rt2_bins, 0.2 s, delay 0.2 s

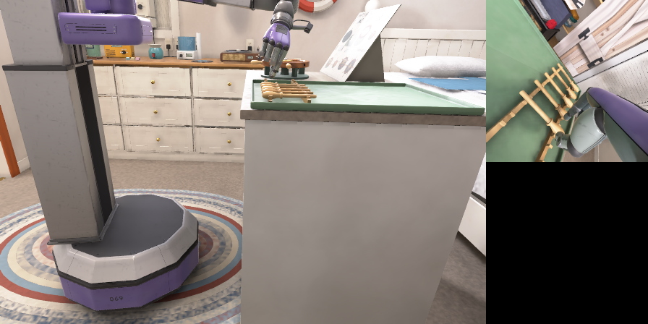R 547 -296 921, -27 5 -96, -16 -99 0, 9, tips 15 28 122, 15 68 123, 6 36 86, -8 32 78, -18 32 70. Base. Camera 340 -1189 1020, 13 91 -39, 99 -13 2

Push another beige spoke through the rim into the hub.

0 128 128 119 128 128 128 230 128 128 128 128 128 128 128 128 128 128 128 128 128 128 128 128 128 128
